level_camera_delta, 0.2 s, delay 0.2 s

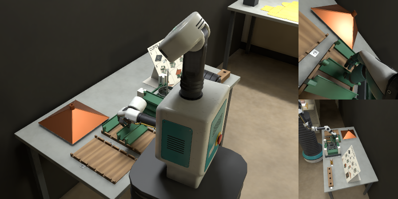R -113 1171 1396, 13 98 15, -76 0 65, 14, tips 15 32 124, 24 61 125, 7 61 125, -10 40 66, -22 39 60. Base. Camera 1222, 0 58 81, 100 -1 0

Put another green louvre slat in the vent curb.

R500502500500500500491t500505500i500495500m500495500r500500500l500501500 B500500500
